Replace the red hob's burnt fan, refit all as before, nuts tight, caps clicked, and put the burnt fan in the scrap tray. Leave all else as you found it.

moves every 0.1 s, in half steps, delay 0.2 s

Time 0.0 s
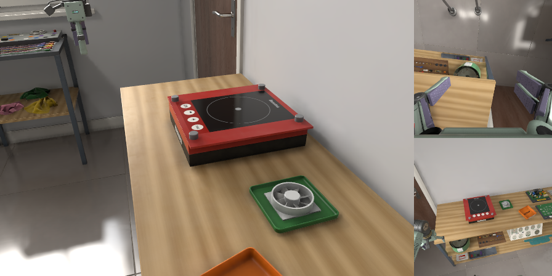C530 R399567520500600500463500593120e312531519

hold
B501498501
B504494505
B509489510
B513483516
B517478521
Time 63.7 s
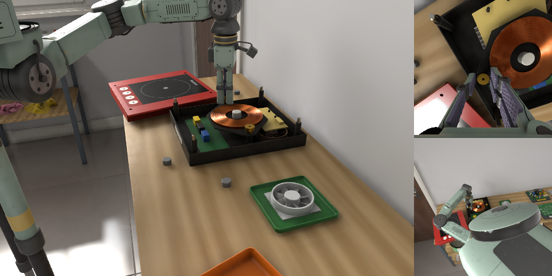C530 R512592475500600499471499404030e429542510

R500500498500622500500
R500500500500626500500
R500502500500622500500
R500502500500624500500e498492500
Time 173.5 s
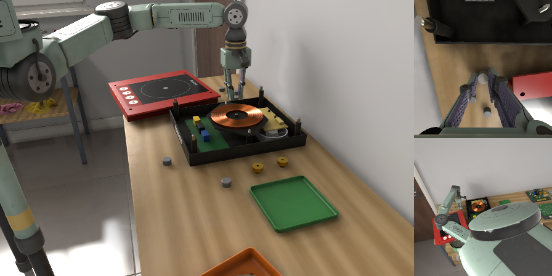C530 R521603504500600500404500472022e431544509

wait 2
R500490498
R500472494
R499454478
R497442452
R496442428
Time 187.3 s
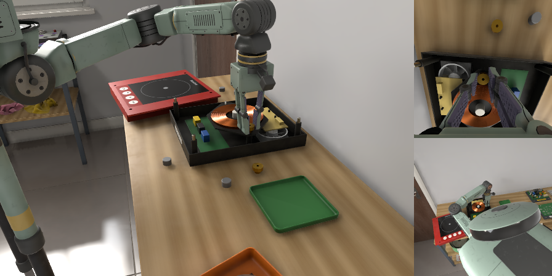C530 R524592430500600500403500476022e459545491

R498500500500626500500e498488500
R498500500500624500500
R498500500500624500500
R500500500500622500500
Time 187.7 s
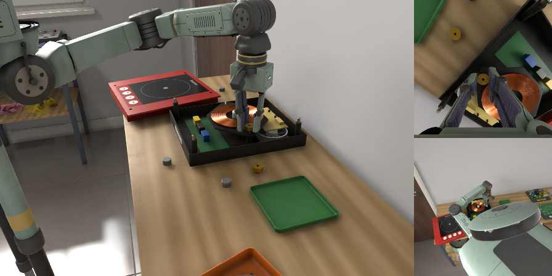C530 R524592430500600500421500561022e459546491

R500500500500622500500
R500500502500624500500
R500500502500616500500
R500500500500574500500
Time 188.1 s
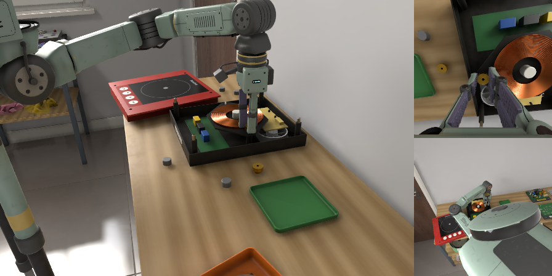C530 R524592430500600500498500600022e459547491

R500500500500530500500
hold
hold
R500500502500450500510
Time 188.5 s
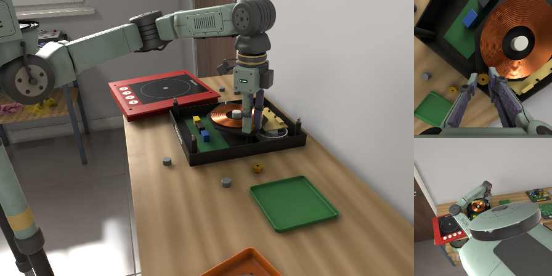C530 R524592430500600500551500586022e459548491

R500500502500400500508
R500500500500376500500
R500500500500376500500
R500500500500376500500
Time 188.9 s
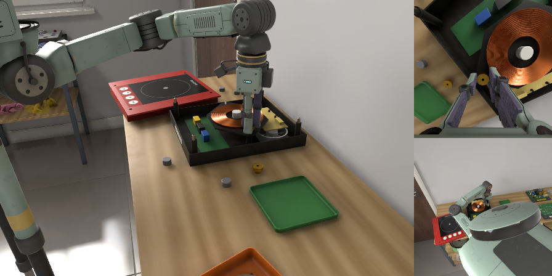C530 R524592430500600500519500598028e459547491

R500500500500374500500
R500500500500376500500e498492500
R500500500500378500500
R500500500498376500500
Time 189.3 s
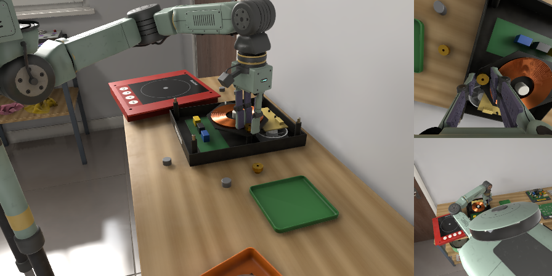C530 R524592430500600500436500577030e458544491

R500500500500376500500
R500500500500378500500
R500500500500376500500
R500500500500374500500
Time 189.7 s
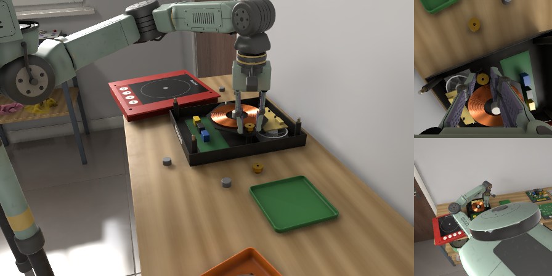C530 R524592430500600500400500499030e458541491

R500498500500378500500
R500498500500376500500
R500500500500376500500
R500500500500374500500
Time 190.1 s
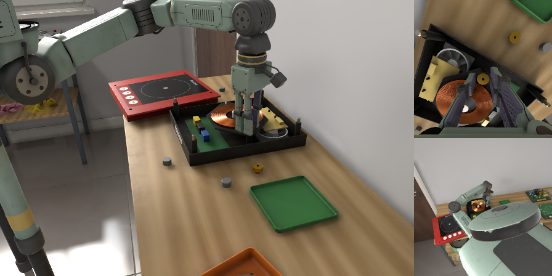C530 R524592430500600500438500421030e457536490

R500500500500374500500
R500500500500378500500
R500498500500378500500e494478496
R500498500500376500500e498498502
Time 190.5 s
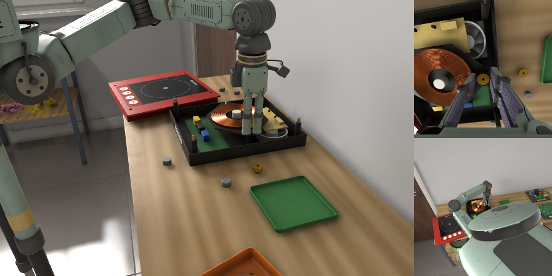C530 R524592430500600500524500403030e456531489

R500500500500374500500e500504502
R500502500500378500500
R500500500500374500500e500504502
R500498498500378500500
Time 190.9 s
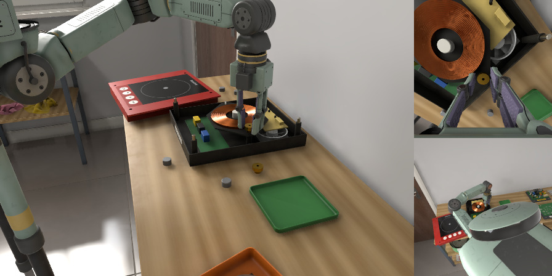C530 R524592430500600500590500456030e455529489

R500500500500394500485
R500500500500474500500e500500500
R500500500500566500500
R500502500500614500500
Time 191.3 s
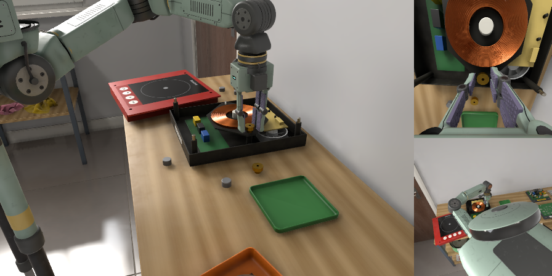C530 R524592430500600500592500540029e455527488

R500502500500626500500
R500502500500624500500
R500502500500626500490
R500502500500626500500
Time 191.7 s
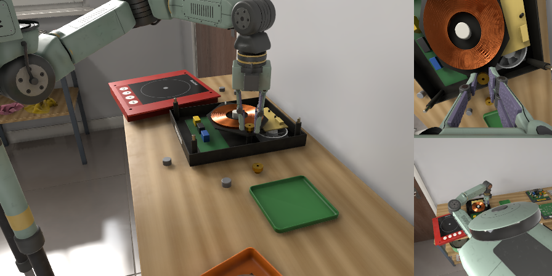C530 R524592430500600500598500478022e456531489

R500502500500626500500
R500502500500624500500
R500502500500626500500e506532504
R500502500500624500500
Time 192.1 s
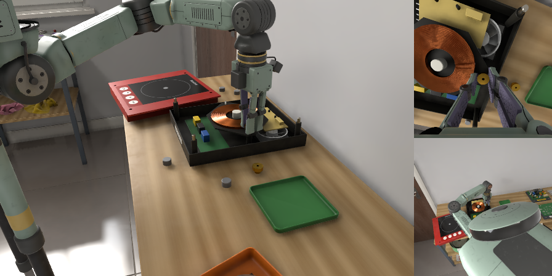C530 R524592430500600500544500410022e457536490

R500502500500622500500
R498502500500624500500
R498502500500624500500
R498502500500626500500
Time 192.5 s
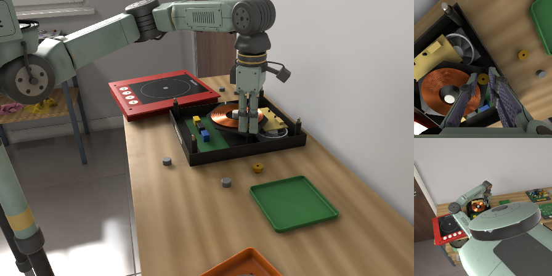C530 R524592430500600500457500410022e458542491

R498502500500626500500
R498502500500626500500
R498502500500624500500
R498502500500626500500
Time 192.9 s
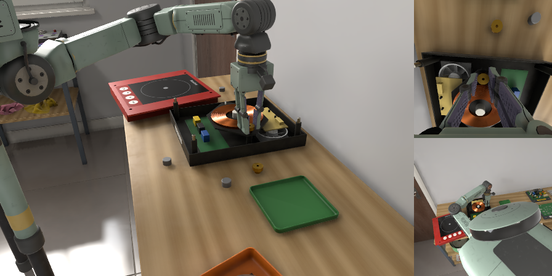C530 R524592430500600500403500477022e459545491

R498502500500624500500e498492500
R498502500500626500500
R498502502500624500500
R498502502500622500500
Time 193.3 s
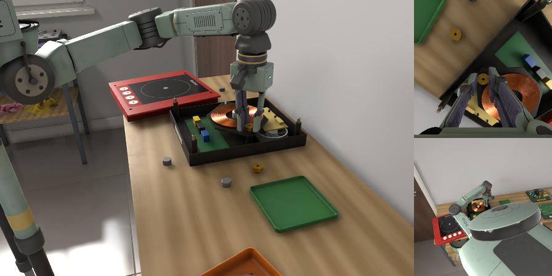C530 R524592430500600500421500561022e459546491

R498502502500624500500
R500502502500626500500
R500502500500614500500
R500502502500576500500
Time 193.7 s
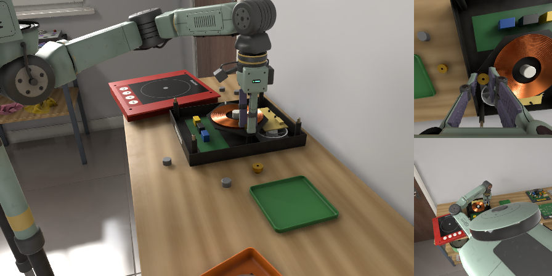C530 R524592430500600500499500600022e459547491

hold
hold
hold
R500502500500450500510
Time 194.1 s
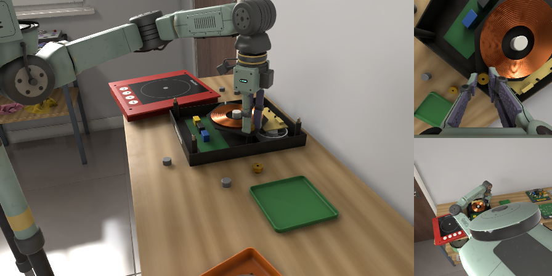C530 R524592430500600500551500586022e460548491

R500502500500400500508
R500500500500378500500
R500498500500378500500
R500498500500374500500
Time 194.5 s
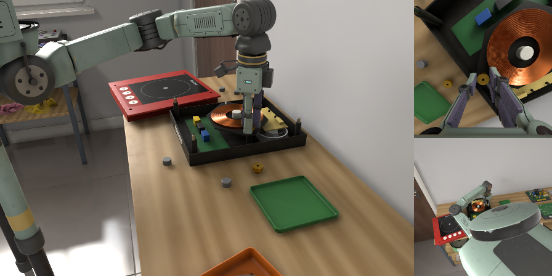C530 R524593430500600500519500598029e459547491

R500500500500378500500
R500500500500378500500
R500500500500376500500e496490502
R500500500500376500500
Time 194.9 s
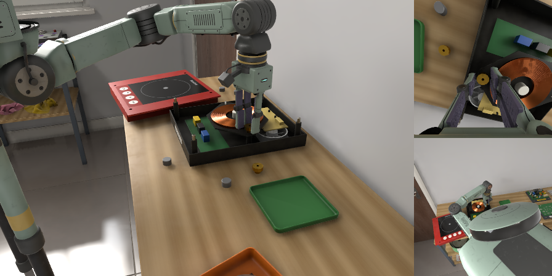C530 R524592430500600500436500577030e459544491

R500500500500376500500
R500500500500376500500
R500500500500378500500
R500500500500376500500
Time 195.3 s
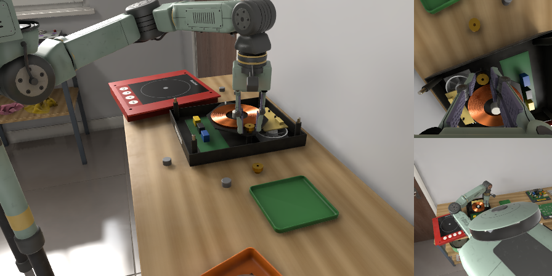C530 R524592430500600500400500498030e458541491

R500498500500374500500
R500498500500374500500
R500498500500376500500
R500500500500376500500
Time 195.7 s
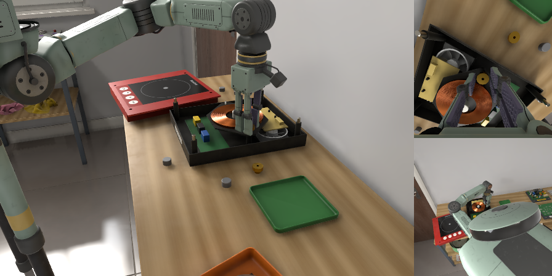C530 R524592430500600500439500421030e457536490

R500500500500376500500e496480496
R500500500500376500500
R500500500500374500500
R500500500500374500500e500496498
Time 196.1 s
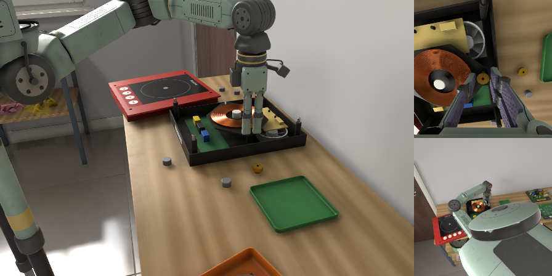C530 R524592430500600500522500402030e456531489

R500500500500376500500
R500500500500378500500e500502500
R500498500500376500500e502508502
R500500500498376500500
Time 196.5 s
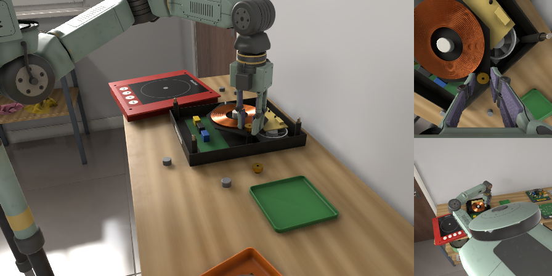C530 R524592430500600500590500456030e455528489

R500500502500392500485
R500500500500474500500
R500500498500566500500
R500502500500614500500
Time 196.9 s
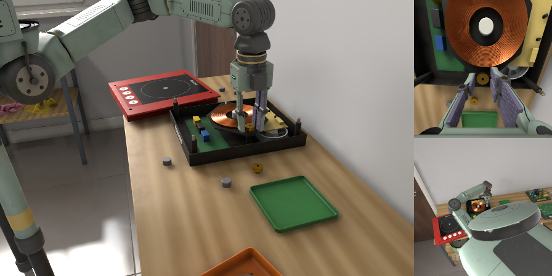C530 R524592430500600500592500540030e455527488

R500502500500624500500
R500502500500626500500
R500502500500624500500
R500502500500624500490e506532506
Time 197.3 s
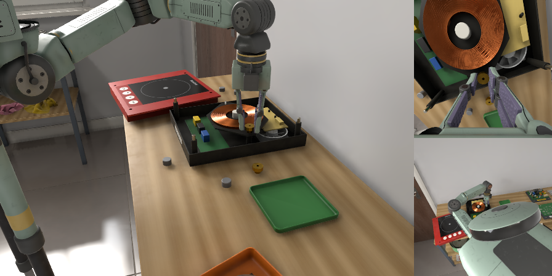C530 R524592430500600500597500477022e456531489

R500502500500626500500
R500502500500626500500
R500502498500626500500
R500502498500624500500
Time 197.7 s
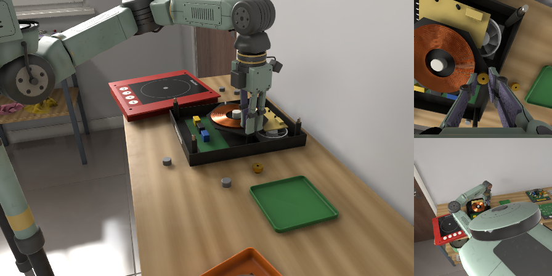C530 R524592430500600500554500416022e457537490

R500502498500626500500
R500502498500622500500
R498502500500624500500
R498502500500626500500e504524502
